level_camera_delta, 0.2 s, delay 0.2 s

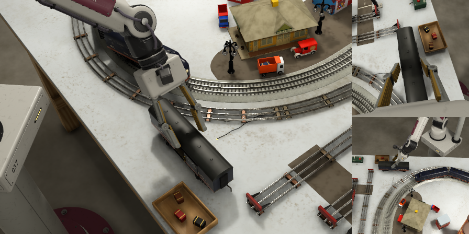R -73 880 666, 31 84 -44, -82 0 -57, 62. Camera 983, -9 77 63, 99 11 0

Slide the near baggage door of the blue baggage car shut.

R499480499504496496500
